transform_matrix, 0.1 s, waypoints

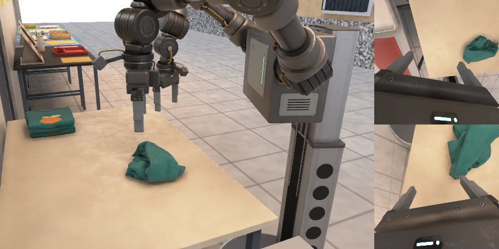R 444 -64 205, 0 0 -100, 53 85 0, 110. L 510 375 311, 0 0 -100, 0 -100 0, 110. Base. Camera 458 1121 583, -7 -93 -36, -100 7 1
right matrix: -0.847 0.532 -0.004 0.444 0.532 0.847 -0.003 -0.064 0.002 -0.005 -1.000 0.205; gripper: 0.110
left matrix: 1.000 0.000 0.000 0.510 0.000 -1.000 0.000 0.375 0.000 0.000 -1.000 0.311; gripper: 0.110
base: 0.000 0.000 0.000

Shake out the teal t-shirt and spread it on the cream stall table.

right matrix: -0.618 0.786 0.000 0.490 0.786 0.618 0.004 -0.041 0.003 0.002 -1.000 0.171
